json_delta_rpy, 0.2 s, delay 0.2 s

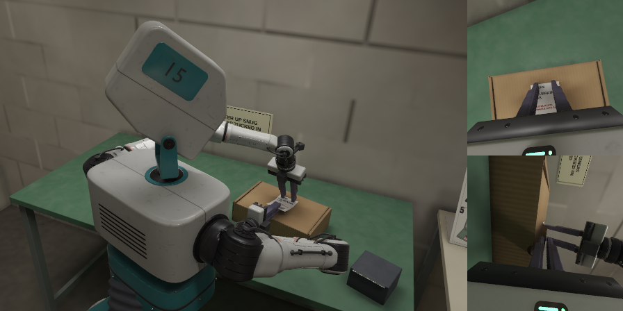R 537 -40 104, 99 8 -10, 9 1 100, 8. L 635 -32 100, 34 3 -94, 8 -100 0, 33. Camera -456 -604 901, 70 54 -47, 63 -77 5

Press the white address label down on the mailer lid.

{"right": {"position": {"x": -2.8, "y": 0.0, "z": 0.0}, "grip": 0.07}}
